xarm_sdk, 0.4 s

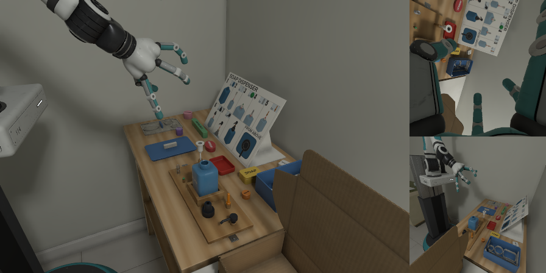R 554 10 414, 67 37 -64, 74 -44 51, 105, tips 0 -65 147, 112 -36 129, 34 47 147, -34 47 147, -112 -36 129. Camera 473 -716 633, 20 85 -49, 97 -24 -2
arm.set_servo_cartesian([553.7, 10.0, 414.2, 141.4, -34.5, 83.6])
arm.set_gripper_position(562)
arm.move_thumb(0.0, -65.1, 147.0)
arm.move_index(112.5, -36.4, 129.2)
arm.move_middle(34.1, 46.7, 147.0)
arm.move_ring(-34.1, 46.7, 147.0)
arm.move_little(-112.5, -36.4, 129.2)

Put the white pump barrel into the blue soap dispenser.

arm.set_servo_cartesian([554.6, 30.4, 355.2, 143.9, -11.5, 95.5])
arm.set_gripper_position(394)
arm.move_thumb(0.0, -51.3, 147.0)
arm.move_index(112.4, -37.1, 129.0)
arm.move_middle(23.1, 32.4, 147.0)
arm.move_ring(-23.1, 32.4, 147.0)
arm.move_little(-112.4, -37.1, 129.0)
